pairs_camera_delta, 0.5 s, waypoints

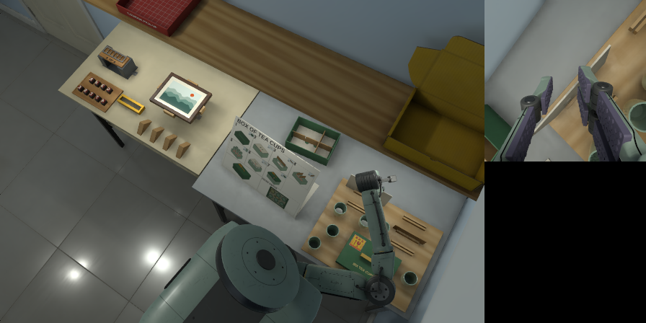R 543 89 1642, 44 8 89, 16 97 -17, 30. Base. Camera 1763, -7 -39 -92

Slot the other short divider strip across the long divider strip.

position x=+110 y=+161 z=-36 rotation rx=+8.7 ry=+10.4 rz=+30.8 | base forward=+0 left=+0 turn_left=+0.0
